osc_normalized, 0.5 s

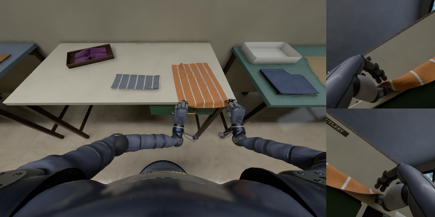R 515 -401 846, 96 6 -26, 26 1 97, 8, tips 16 37 123, 23 60 125, 6 61 124, -10 40 65, -21 39 59. L 507 -132 847, 95 -18 -24, -24 5 -97, 11, tips 15 -33 125, 24 -58 126, 6 -60 125, -10 -40 66, -22 -39 59. Base. Head 0 57. Camera 120 0 1403, 54 0 -84, 0 -100 0

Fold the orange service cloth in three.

[-0.002, 0.005, -0.022, 0.000, 0.000, 0.000, 1.00, 0.001, 0.044, 0.002, 0.001, -0.056, 0.001, 0.000, -0.050, 0.002, 0.000, 0.000, 0.000, 0.000, 0.000, 0.000, -0.003, 0.002, -0.020, 0.000, 0.000, 0.000, 1.00, -0.002, -0.013, 0.000, 0.000, 0.038, -0.002, 0.000, 0.027, -0.001, 0.000, -0.006, -0.001, 0.000, 0.000, 0.000, 0.000, 0.000, 0.000, 0.000, 0.000]
